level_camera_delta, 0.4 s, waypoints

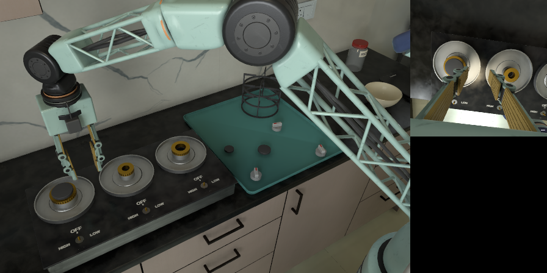R -349 706 701, -1 100 0, 87 1 50, 58. Camera 1737, 0 65 76, 100 1 0

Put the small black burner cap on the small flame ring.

R630505576500500499499
